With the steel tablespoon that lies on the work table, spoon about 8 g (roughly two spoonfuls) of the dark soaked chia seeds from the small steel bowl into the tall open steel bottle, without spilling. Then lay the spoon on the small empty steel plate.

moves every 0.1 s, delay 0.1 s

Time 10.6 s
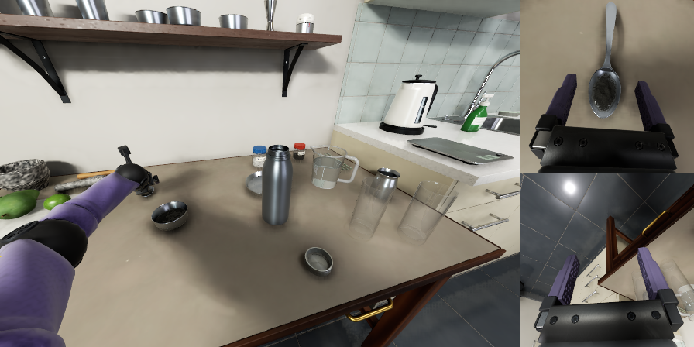C529 R581534251500600500413500550068e579501196 L399583379458558570585500552064e426553289

L500514499
L500511498
L500505497
hold
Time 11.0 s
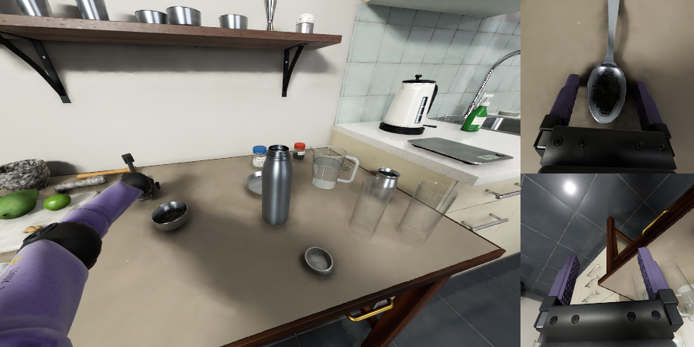C529 R581534251500600500413500550068e579501196 L398588379457557570585501552063e428555290

hold
L501499497500500500472
hold
hold
hold
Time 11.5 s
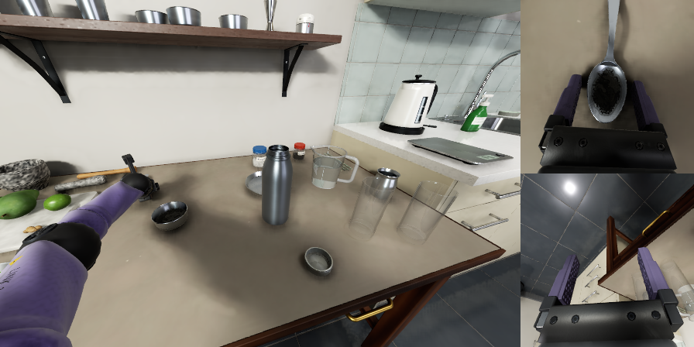C529 R581534251500600500413500550068e579501196 L398588379457557570585501552050e428555290

hold
hold
hold
hold
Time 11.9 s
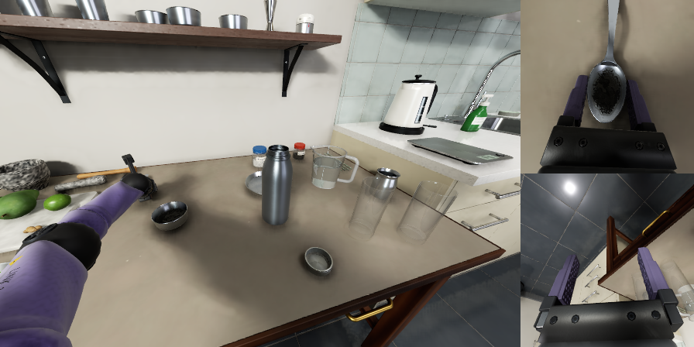C529 R581534251500600500413500550068e579501196 L398588379457557570585501552043e428555290

hold
L500495494500499500500
L500491489
L501492480501498500500
L502496471501497500500
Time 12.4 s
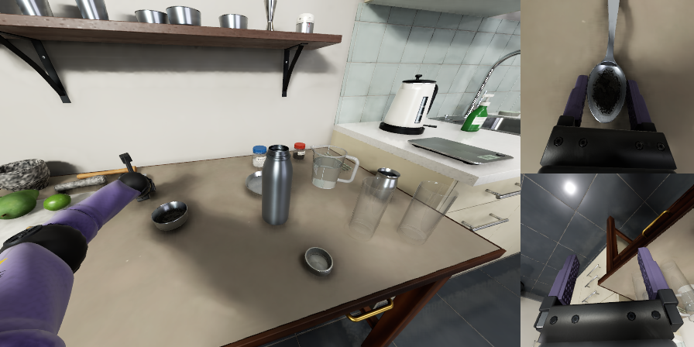C529 R581534251500600500413500550068e579501196 L398587376456557569585500553043e425554288

L503498465500497500500
L503499464499497499500
L502500464499496499500
L502500464499496500500
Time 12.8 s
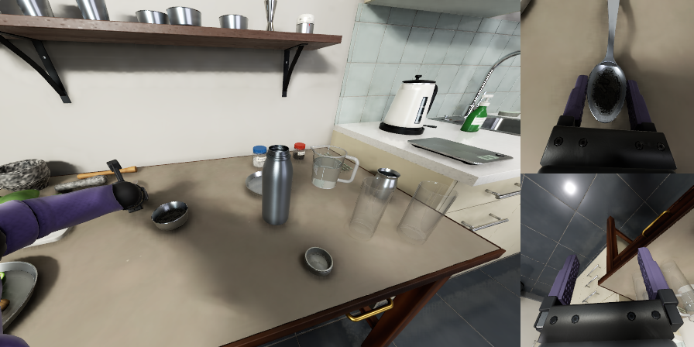C529 R581534251500600500413500550068e579501196 L400586362453557567582500557043e415541278

L502499464499496500500
L501499464500496499500
L501500464500496499500e497483486
L501500465499496500500
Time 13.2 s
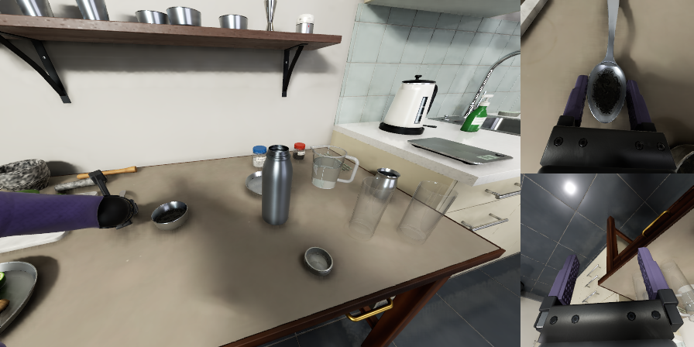C529 R581534251500600500413500550068e579501196 L400586346449557564579500562043e413527272

L502499465500496500500
L502499465500496500500
L501499465500496500500
L501499465500496500500
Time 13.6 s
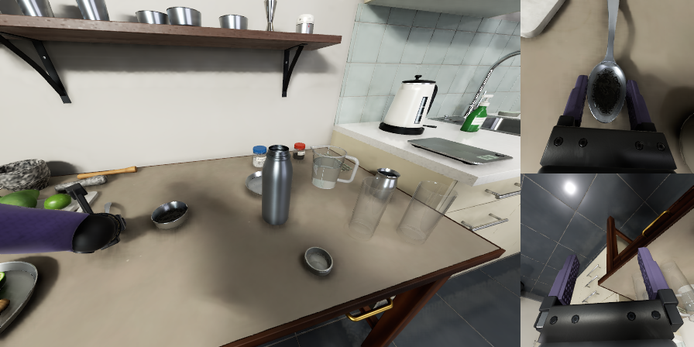C529 R581534251500600500413500550068e579501196 L401586331446557561575500566043e413520266

L501500467499496500500
L501501471499496500500
L501503479
L500506489
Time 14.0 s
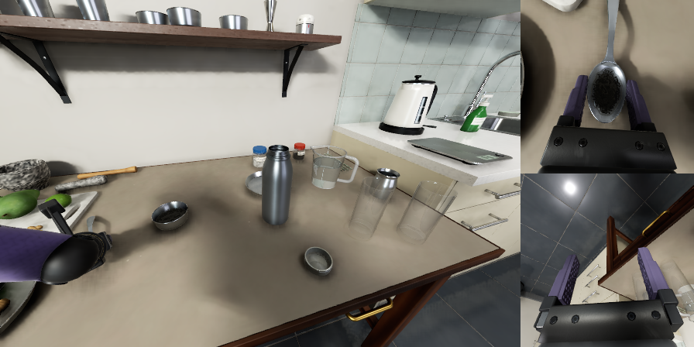C529 R581534251500600500413500550068e579501197 L402587318443558558571500570043e413515261

L500504495500499500500
L500501498
hold
hold
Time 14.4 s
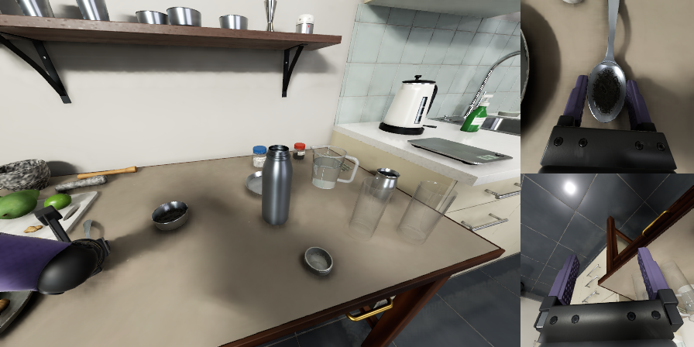C529 R581534251500600500413500550068e579501197 L402588316442558557571500571043e413515261

hold
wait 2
L499500499
hold
hold
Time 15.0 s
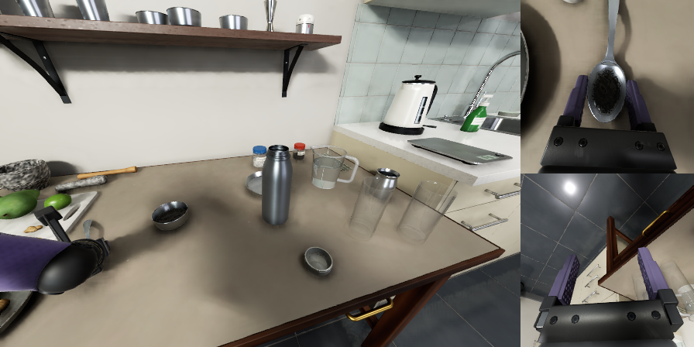C529 R581534251500600500413500550068e579501197 L402589317442558557571500571043e413516261

hold
L500499498500500500519
hold
L500499499
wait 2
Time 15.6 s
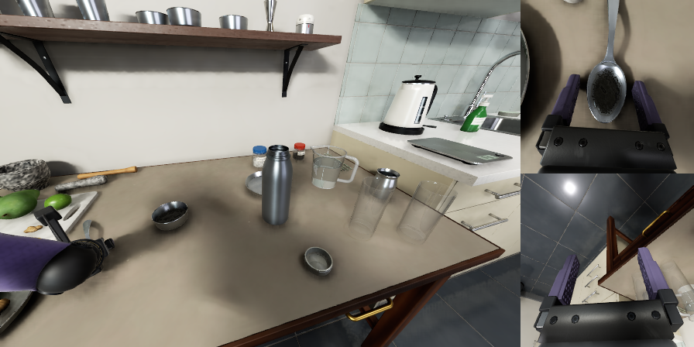C529 R581534251500600500413500550068e579501197 L402588316442558557571500571062e413515261

hold
L500493499
L500482499
L501472498
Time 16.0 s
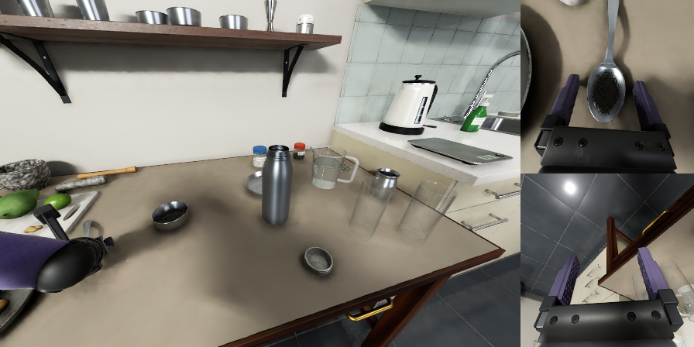C529 R581534251500600500413500550068e579501197 L402586316442558557571500571062e413515260

L501466498
L499471500498500498500e511480486
L496484502494500494500
L495494503491500491500
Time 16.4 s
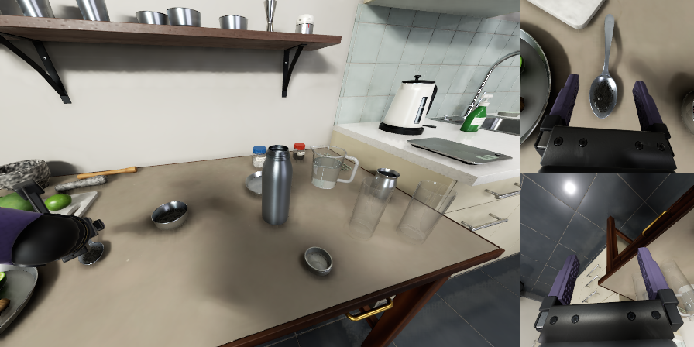C529 R581534251500600500413500550068e579501197 L401574317444561555570501571062e417505253

L495498503488500488500e514486508
L495498504487500487500e512491510
L495497504488500487500e505498509
L495497504488500487500e493509504
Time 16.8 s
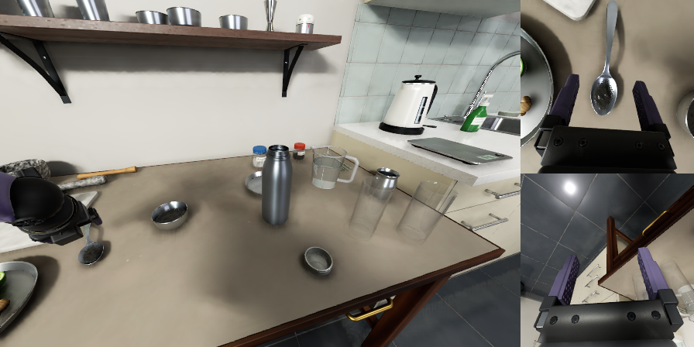C529 R581534251500600500413500550068e579501197 L398573319458581541570501571062e423499256

L496498504488500487500e484518503
L497498503487500487500
L497497503487501487500
L497497503487501487500
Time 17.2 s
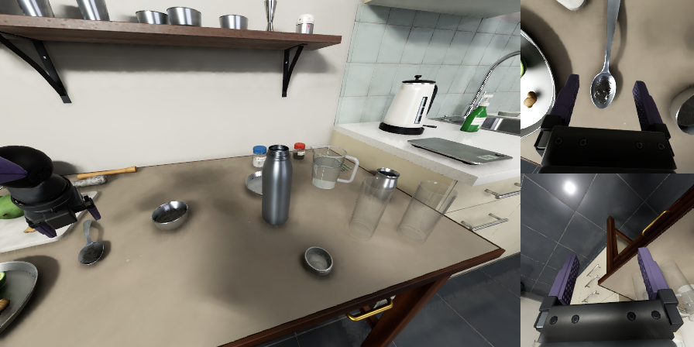C529 R581533251500600500413500550068e579501197 L397572321474593526570500571062e418505257

L496497503487500487500
L495497503487500487500
L496496503488500488500
L497497501491493491496
